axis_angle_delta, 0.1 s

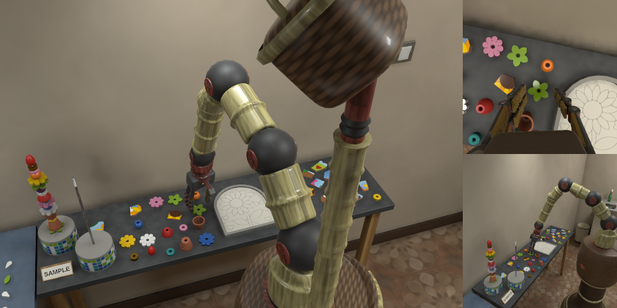R 476 -416 791, 15 -13 -98, -65 -76 0, 63. Base. Camera -21 705 2047, 24 -73 -64, -95 -30 -1

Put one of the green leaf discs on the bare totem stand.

position: 0.1 0.4 -1.3; rotation: -0.29 0.47 0.83 0.1
base: 0.0 0.0 0.0
